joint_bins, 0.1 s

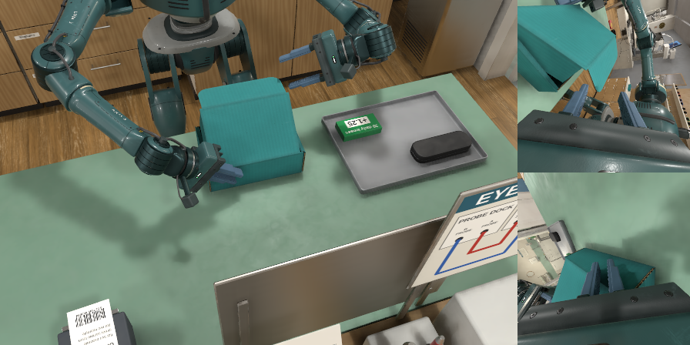R joints 87 31 -100 65 -38 57 15, 580 -64 58, 0 77 -64, -3 -64 -77, 14. L joints 49 38 -27 94 121 -94 8, 431 121 188, -28 -88 -39, -52 -21 83, 55. Torso joints 346. Base. Camera 1222 -232 926, -58 20 -79, 33 94 0

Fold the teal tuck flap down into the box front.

128 128 128 128 128 128 128 33 136 128 125 131 123 123 127 127 128 128 128 128
